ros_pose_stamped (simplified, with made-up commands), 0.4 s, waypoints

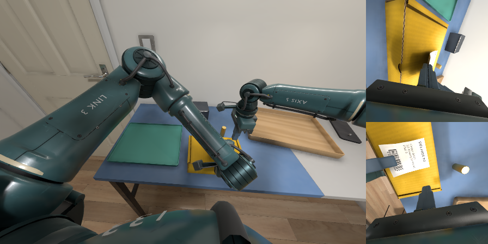R 512 -85 123, 0 0 -100, 98 22 0, 0. L 432 -21 107, 74 15 -65, 64 13 76, 0. Base. Head 17 40. Camera 111 24 502, 73 22 -64, 28 -96 0
right_pose: {position: {x: 0.5120, y: -0.0854, z: 0.1229}, orientation: {x: -0.626, y: -0.780, z: 0.003, w: 0.000}}
right_gripper: {position: 0.0000}
left_pose: {position: {x: 0.4322, y: -0.0207, z: 0.1066}, orientation: {x: 0.575, y: 0.703, z: 0.325, w: 0.264}}
left_gripper: {position: 0.0001}
base: {forward: 0.0000, left: 0.0000, turn_left: 0.000}
head: {pan: 0.289, tilt: 0.699}

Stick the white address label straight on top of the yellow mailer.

right_pose: {position: {x: 0.4945, y: -0.0119, z: 0.1042}, orientation: {x: -0.626, y: -0.780, z: 0.001, w: 0.001}}
left_pose: {position: {x: 0.4268, y: -0.0214, z: 0.0955}, orientation: {x: 0.575, y: 0.703, z: 0.325, w: 0.263}}
left_gripper: {position: 0.0002}
base: {forward: -0.0001, left: -0.0002, turn_left: 0.000}
head: {pan: 0.290, tilt: 0.698}
